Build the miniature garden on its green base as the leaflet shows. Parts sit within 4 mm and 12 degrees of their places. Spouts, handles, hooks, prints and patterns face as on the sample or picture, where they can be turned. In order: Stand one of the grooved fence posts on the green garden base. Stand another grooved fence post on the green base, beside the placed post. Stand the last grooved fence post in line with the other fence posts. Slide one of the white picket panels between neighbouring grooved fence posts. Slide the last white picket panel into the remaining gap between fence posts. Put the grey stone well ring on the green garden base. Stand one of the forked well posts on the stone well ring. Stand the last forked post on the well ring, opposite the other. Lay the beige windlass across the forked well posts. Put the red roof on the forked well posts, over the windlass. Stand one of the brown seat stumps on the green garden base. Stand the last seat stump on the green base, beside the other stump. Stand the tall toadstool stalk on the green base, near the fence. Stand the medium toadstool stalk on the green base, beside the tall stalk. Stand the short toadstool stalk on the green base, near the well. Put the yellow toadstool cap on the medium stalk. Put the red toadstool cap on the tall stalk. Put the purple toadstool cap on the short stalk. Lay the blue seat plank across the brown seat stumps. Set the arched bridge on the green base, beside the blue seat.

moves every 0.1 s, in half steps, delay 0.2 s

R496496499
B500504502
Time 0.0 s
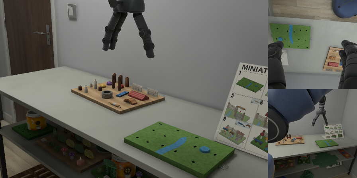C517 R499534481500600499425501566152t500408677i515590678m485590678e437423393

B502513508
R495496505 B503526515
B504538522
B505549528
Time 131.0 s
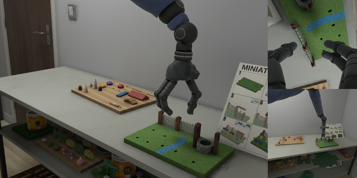C517 R541588486496600493409494459063t500449676i515535664m485533661e440448481

R456500551503494499500t500512487i500494500m500495500
R456500549503494499500t500510492i500495500m500495500
R455500548503492499500t500508496i500496500
R455502548503492499500t500506499i500497500
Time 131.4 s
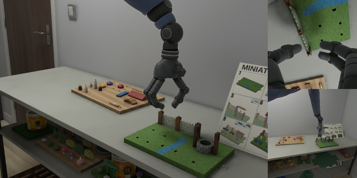C517 R532588496498600494411496455038t500465660i515525660m485526660e436443479

R455500548503494499500t500505500
R455500548503494499500t500503500m500501500
R455500548504492500500t500505499i500498499m500498499
R455502548503492499500t500501500i500499500m500500501
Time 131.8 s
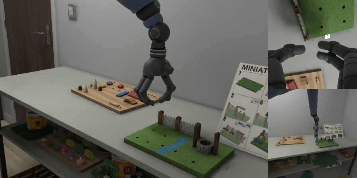C517 R523589507499600496413497450027t500473658i515522660m485522660e433440477

R455502548504494497500t500504499i500497499m500496499
R455502548504494497500t500501501i500501501m500501501
R455502548503492499500i500501500m500501500
R455502548503492499500
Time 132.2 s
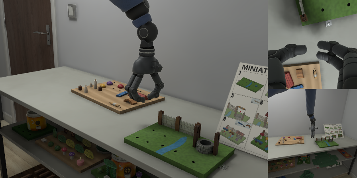C517 R513591517501600498416500445022t500476658i515520660m485521660e431438476

R456502549503494499500
R455502548503494499500
R455504548503492499500
R455504548504492497500
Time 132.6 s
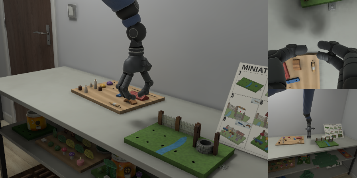C517 R504592528502600499419501441023t500476659i515522660m485522660e431437476

R456506546504494497500
R457506549503494499500
R455506548503494499500
R456508546501492498500
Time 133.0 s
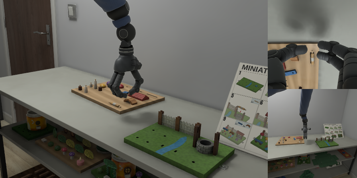C517 R495594539504600501422503437023t500476659i515522660m485522660e431438476

R457510545501492498500
R464510539503494499500
R470510529503496499500
R477510521
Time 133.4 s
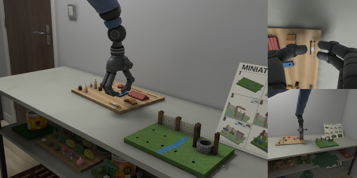C517 R486596549505600502426505433023t500476659i515522660m485522660e433440478

R482510515501498498500
R490508510
R494504503
hold
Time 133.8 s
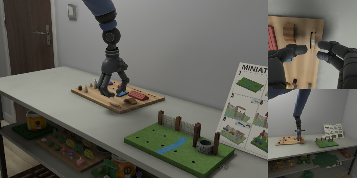C517 R483599553506600503428506431023t500476659i515522660m485522660e435442478

R498498499
hold
hold
hold
hold
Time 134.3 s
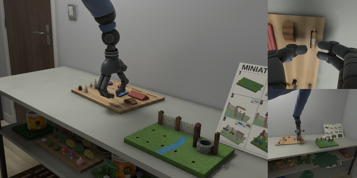C517 R482600554506600503428506431023t500476659i515522660m485522660e435442478

R499498497
hold
hold
R498496499
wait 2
R498504499
R498514495
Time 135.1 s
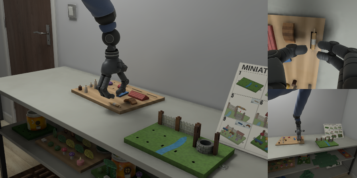C517 R483600553506600503428506431023t500476659i515522660m485522660e435443478

R499524493
R499530493
R498528495500502500500
R498522499
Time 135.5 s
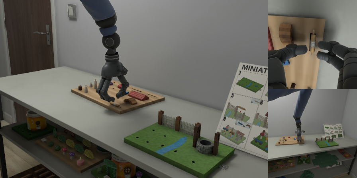C517 R483605552506600503428506431023t500476659i515522660m485522660e438446478

R498514499
R498508499
hold
R496498500
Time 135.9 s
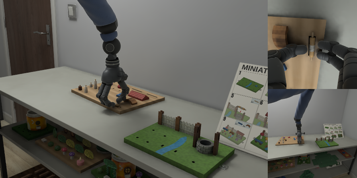C517 R483610552505600503427506432023t500476659i515522660m485522660e439449478

Rt500503500i500498500m500498500
Rt500505500i500495500m500495500
Rt500505500
Rt500504500i500495500m500495500
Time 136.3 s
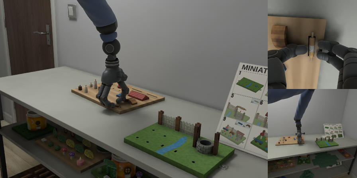C517 R483610552505600503427506432019t500479659i515520660m485521660e439449478

Rt500503500i500495500m500495500
Rt500503500i500495500m500495500
Rt500503500i500495500m500495500
Rt500504500i500495500m500495500
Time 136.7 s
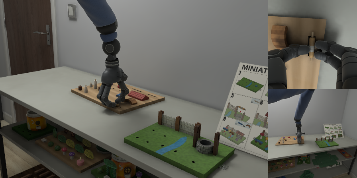C517 R483610552505600503427506432009t500483659i515514660m485515660e439449478

Rt500499500i500499500m500495500
Rt500501498i500499499m500499499
Rt500503497i500498498m500498498
Rt500505497
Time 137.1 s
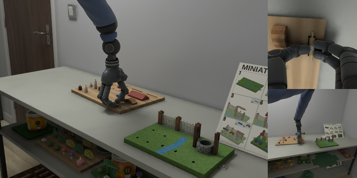C517 R483610552505600503427506432006t500483659i515512660m485512661e439449478

Ri500497499m500497499
R498492499
R498486499
R497478501m500497498
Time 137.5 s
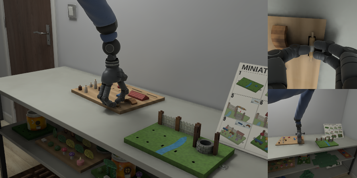C517 R483610552505600503427506432006t500483659i515512660m485512661e439449478

R497474501
R498474499
R498478499
R498486499
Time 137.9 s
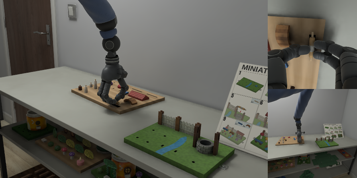C517 R483605552506600503427506432006t500483659i515512660m485512660e437446478

hold
R498496499
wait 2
R499484497
R501468494
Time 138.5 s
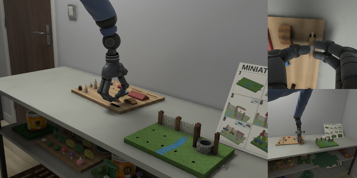C517 R483604552505600503427506432006t500483659i515512660m485512660e437445478

R509450484e480468498
R521440471500498500500
R538438453
R551446434500498500500
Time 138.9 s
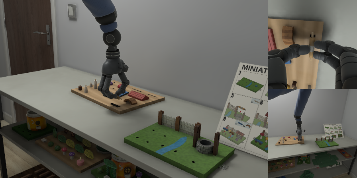C517 R485597550505600503427506432006t500483659i515512660m485512660e432438477

R562456422500498500500
R565466417500498500500
R566474415500498500500
R566480415498498499500
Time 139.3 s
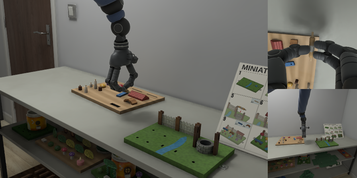C517 R497586535505600503428506431006t500483659i515512660m485512660e426432473

R566486415499498497500
R566488415499498497500
R567492414498498499500
R567494414498498499500
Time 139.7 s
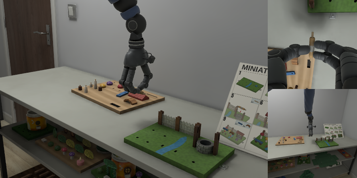C517 R512583517505600503429506430006t500483659i515512660m485512660e425432471

R567496414499498497500
R567496414499496497500
R567498414
R567498414
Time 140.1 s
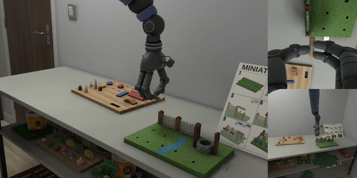C517 R527582498505600503430506428006t500483659i515512660m485512660e428437472

R566498415499498497500
R565500413
R567502414498498499500
R566502415498498499500
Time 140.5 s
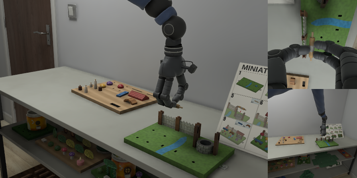C517 R542583480505600504432506427006t500483659i515512660m485512660e434445473

R559504423499498497500
R549504433499498497500
R536506449
R526508462
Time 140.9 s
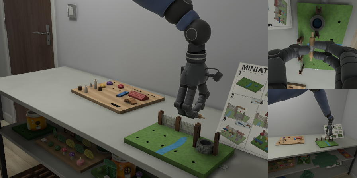C517 R556584463504600504433506426006t500483659i515512660m485512660e442456476

R516508475
R509508484
hold
R498498499
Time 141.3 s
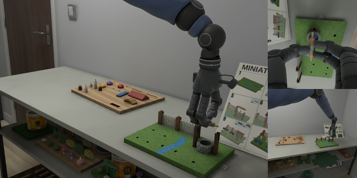C517 R562587455505600503433506426006t500483659i515512660m485512660e445463476

hold
hold
hold
hold
R496496503
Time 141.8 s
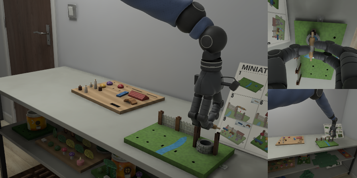C517 R563587454505600503433506426006t500483659i515512660m485512660e445463476

hold
hold
R496502500500498500500
R497508498
R497508498501498498500
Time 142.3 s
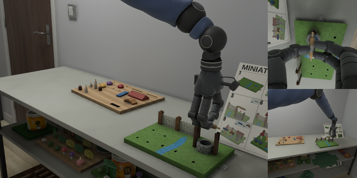C517 R563588455505600503434506425006t500483659i515512660m485512660e446463477

R497506498
R494506499
R496508500
R497508501
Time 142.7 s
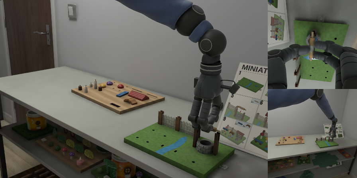C517 R563590454506600503434506425006t500483659i515512660m485512660e446465476

R496508500
R496506500
R496504500
R497502501
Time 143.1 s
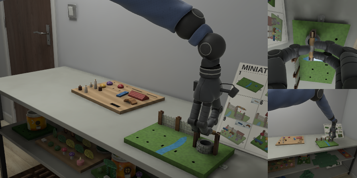C517 R562593454506600504434506425006t500483659i515512660m485512660e446466475

R497498501
hold
hold
Rt500504499i500496498m500496498
R496496500
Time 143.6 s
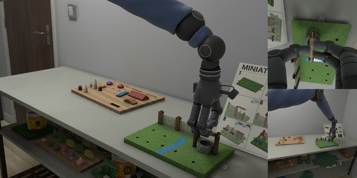C517 R563593454506600503434506425006t500483659i515512660m485512660e446467475

R496502500
R497506498
R497508498
R497508498
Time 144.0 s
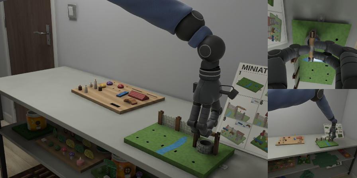C517 R562594454506600503434506425006t500483660i515512660m485512660e446467475

R496506500
R496504500
hold
hold
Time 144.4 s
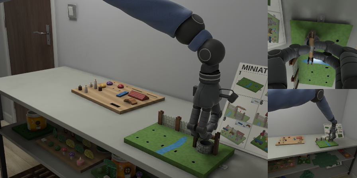C517 R562596454506600503434506425006t500483660i515512660m485512660e447468475

Rt500502499i500498499m500498499
Rt500500499i500499500m500499500
Rt500498500i500502500m500502500
Rt500497500i500503500m500503500
Rt500495500i500505500m500505500
